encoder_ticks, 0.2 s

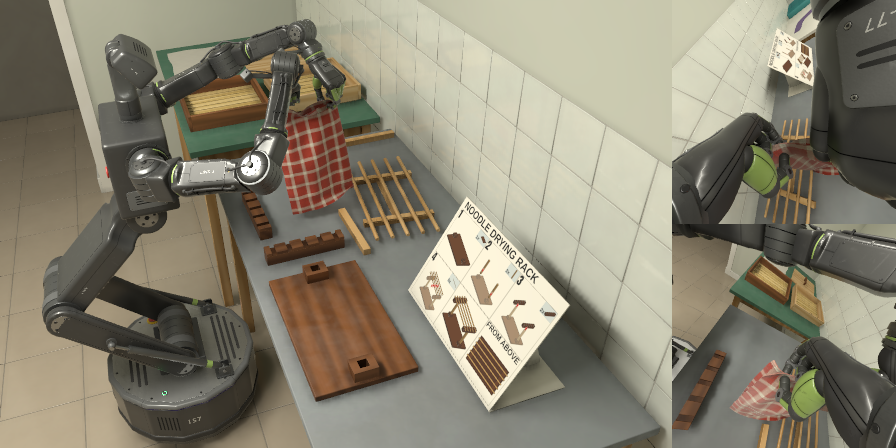R joints 103 39 -61 92 115 -91 -14, 428 -109 334, 0 0 -100, 19 98 -1, 0, tips 18 41 105, 19 55 107, 7 45 63, -10 43 56, -22 42 51. L joints 113 -5 -78 39 107 -78 -15, 562 -111 340, 1 0 -100, -46 89 0, 0, tips 18 -39 106, 19 -54 108, 7 -45 63, -10 -43 56, -22 -42 51. Torso joints 329. Base. Camera 61 -1750 1166, 24 77 -59, 95 -32 -3
3220,2489,1357,3098,3355,1012,1885,0,18,41,105,19,55,107,7,45,63,-10,43,56,-22,42,51,3336,1996,1160,2489,3263,1165,1881,0,18,-39,106,19,-54,108,7,-45,63,-10,-43,56,-22,-42,51,329,0,0,2048

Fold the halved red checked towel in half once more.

3222,2495,1351,3098,3359,1012,1879,0,19,45,103,20,50,104,7,45,63,-10,43,56,-21,42,51,3336,1989,1160,2480,3262,1169,1880,0,19,-47,102,20,-47,104,7,-45,63,-10,-44,56,-22,-42,51,329,0,0,2048
